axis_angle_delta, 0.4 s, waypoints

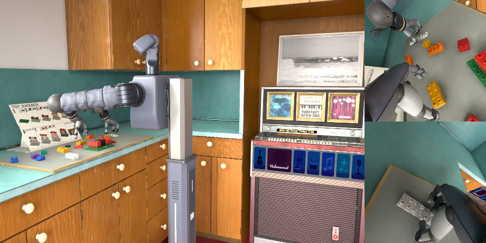R 585 -341 19, 0 0 -100, -25 -97 0, 27, tips 16 18 107, 16 76 107, 6 43 74, -10 40 66, -21 39 60. L 567 -16 70, 0 0 -100, -15 99 0, 85, tips 15 3 124, 23 -97 125, 7 -97 125, -10 -40 66, -21 -39 60. Base. Camera -809 1490 413, 42 -90 -13, -91 -42 -1

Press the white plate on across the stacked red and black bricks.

right position: 0.0 0.0 -1.2; rotation: 0.16 0.96 0.21 0.3; gripper: 2.7; thumb: 0.0 0.1 0.1; index: 0.0 0.1 0.0; middle: 0.0 0.0 0.0; ring: 0.0 0.0 0.0; little: 0.0 0.0 0.0
left position: -0.1 0.0 0.1; gripper: 8.6; thumb: 0.0 0.0 0.0; index: 0.0 0.0 0.0; middle: 0.0 0.0 0.0; ring: 0.0 -0.1 -0.1; little: -0.1 0.0 0.0
base: 0.0 0.0 0.0
